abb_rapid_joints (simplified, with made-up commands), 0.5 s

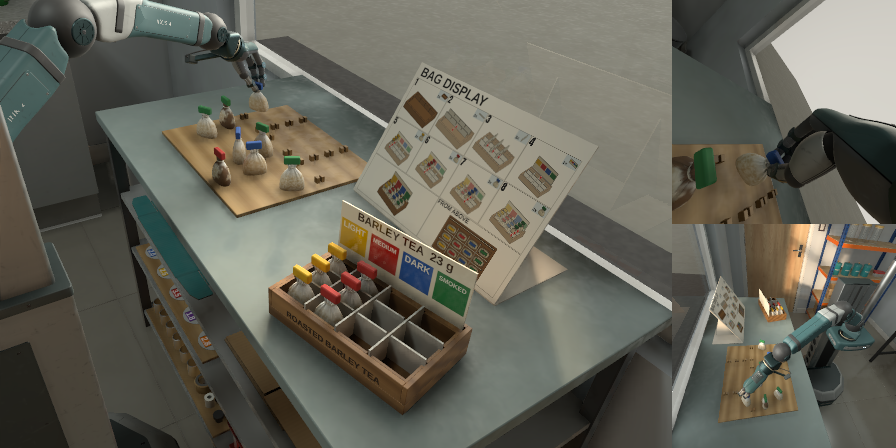R joints 64 49 61 15 -18, 417 -712 116, -3 -37 -93, 64 -72 27, 7, tips 15 30 125, 21 53 125, 4 50 126. Torso joints 473. Base. Camera -805 -83 642, 66 -49 -57, -57 -82 5
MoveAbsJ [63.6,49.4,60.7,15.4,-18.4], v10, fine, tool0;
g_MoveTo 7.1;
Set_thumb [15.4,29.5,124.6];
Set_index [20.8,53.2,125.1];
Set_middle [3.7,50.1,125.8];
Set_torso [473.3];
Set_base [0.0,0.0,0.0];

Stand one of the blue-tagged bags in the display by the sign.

MoveAbsJ [64.6,28.1,91.4,0.7,-26.0], v300, fine, tool0;
g_MoveTo 0.0;
Set_thumb [14.4,37.5,122.6];
Set_index [20.4,49.6,124.3];
Set_middle [4.0,46.9,124.4];
Set_base [0.1,0.0,0.0];
